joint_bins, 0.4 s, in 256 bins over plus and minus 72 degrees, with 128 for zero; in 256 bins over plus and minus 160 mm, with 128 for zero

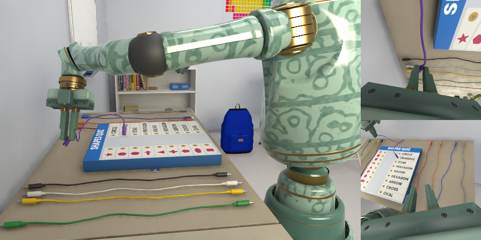R joints 66 64 -49 115 110 -71 8, 531 -218 226, 40 58 -71, 82 -57 -1, 22. L joints 88 38 -81 62 108 -127 -5, 597 401 111, -12 38 -92, -95 -31 0, 11. Torso joints 261. Base. Camera 48 989 359, 36 -90 -26, -93 -37 1

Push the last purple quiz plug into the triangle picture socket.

128 128 128 128 128 128 128 50 134 152 139 158 155 136 153 1 128 128 128 128
